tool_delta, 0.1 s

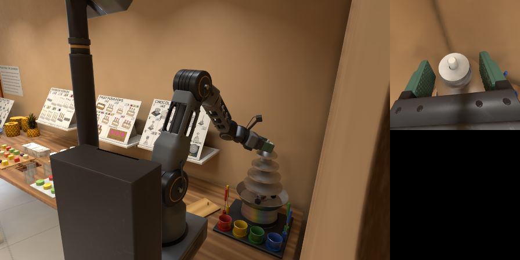R 329 345 980, 94 34 6, 6 0 -100, 72. Base. Camera 727, 1 28 96, 100 -4 0

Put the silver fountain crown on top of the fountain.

R496499467502500499506 B500500500
